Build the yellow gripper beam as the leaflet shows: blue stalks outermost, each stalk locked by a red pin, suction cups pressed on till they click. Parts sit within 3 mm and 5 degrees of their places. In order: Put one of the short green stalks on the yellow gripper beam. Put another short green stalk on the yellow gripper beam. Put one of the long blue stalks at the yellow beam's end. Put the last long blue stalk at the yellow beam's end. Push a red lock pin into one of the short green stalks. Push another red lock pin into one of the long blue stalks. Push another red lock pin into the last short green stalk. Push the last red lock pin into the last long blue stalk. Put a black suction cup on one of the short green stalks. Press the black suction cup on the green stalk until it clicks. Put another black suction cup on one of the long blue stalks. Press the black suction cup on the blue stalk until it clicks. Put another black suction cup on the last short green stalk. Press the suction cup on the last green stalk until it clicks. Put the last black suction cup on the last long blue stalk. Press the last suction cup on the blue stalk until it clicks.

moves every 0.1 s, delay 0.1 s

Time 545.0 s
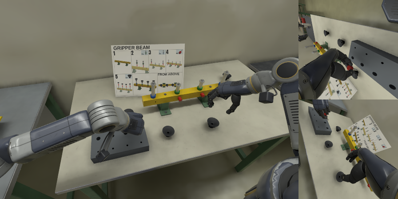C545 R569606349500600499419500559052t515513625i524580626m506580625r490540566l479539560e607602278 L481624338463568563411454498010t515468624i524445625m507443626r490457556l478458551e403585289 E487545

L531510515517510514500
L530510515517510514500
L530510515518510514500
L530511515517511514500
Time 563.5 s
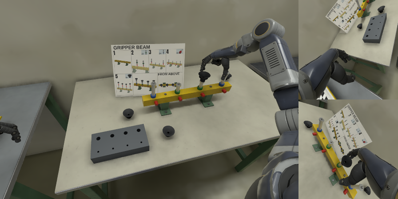C545 R570594390500600500427500568085t514498624i525598626m506599626r490540566l478539560e600578307 L384606304500600500455500410052t515487624i524419625m506420625r490460566l479461560e378588214 E487545

R469512471500486500500
R467523471500486501500m500499500
R467528470499486500500
R467528469499486500500e497524489
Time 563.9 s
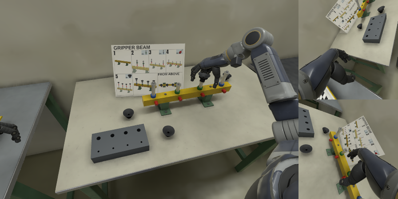C545 R556602377501600500414500551083t514498624i523596625m506596625r490540566l478539560e599589303 L384606304500600500455500410052t515487624i524419625m506420625r490460566l479461560e378588214 E487545

R467527469500485501500e496522489
R467527469500485501500
R467528470500486500500
R467528470500486500500
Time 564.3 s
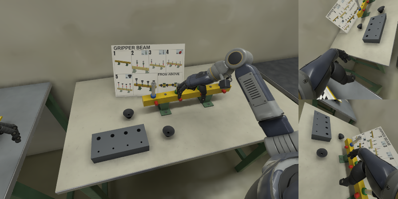C545 R541615364500600501405500531083t514498624i523596625m506596625r490540566l478539560e597599298 L384606304500600500455500410052t515487624i524419625m506420625r490460566l479461560e378589214 E487545

R467528470499486500500
R468528470499486500500e491518493
R470527472500487501500e491516493
R473527475500488501500e490516492
